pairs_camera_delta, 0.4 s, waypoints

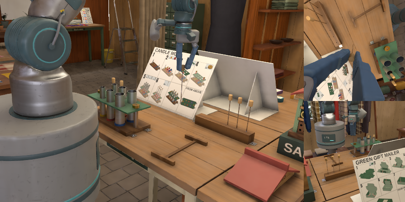R 117 -133 1173, -2 94 33, -100 0 -6, 14. Base. Camera 522, 3 -94 -33

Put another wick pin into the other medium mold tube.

position x=-158 y=-53 z=+0 rotation rx=-0.1 ry=-0.2 rz=+0.5 grip=-2 | base forward=+0 left=+0 turn_left=+0.0
